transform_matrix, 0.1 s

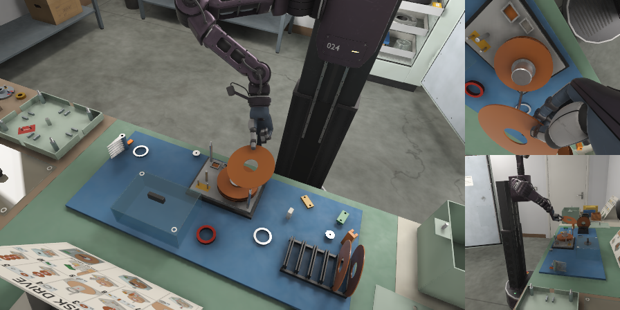R 430 -149 204, 94 24 -25, -29 17 -94, 0, tips 12 34 104, 19 43 105, 4 43 105, -9 36 47, -18 35 43. Base. Camera 987 -20 799, -63 -22 -74, -37 93 5
matrix: 0.188 -0.294 0.937 0.430 -0.955 0.169 0.245 -0.149 -0.230 -0.941 -0.249 0.204; gripper: 0.000; thumb: 0.012 0.034 0.104; index: 0.019 0.043 0.105; middle: 0.004 0.043 0.105; ring: -0.009 0.036 0.047; little: -0.018 0.035 0.043
base: 0.000 0.000 0.000

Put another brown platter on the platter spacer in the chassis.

matrix: 0.341 -0.174 0.924 0.411 -0.937 0.017 0.349 -0.183 -0.076 -0.985 -0.157 0.189; thumb: 0.013 0.057 0.093; index: 0.017 0.031 0.100; middle: 0.005 0.034 0.099; ring: -0.009 0.035 0.047
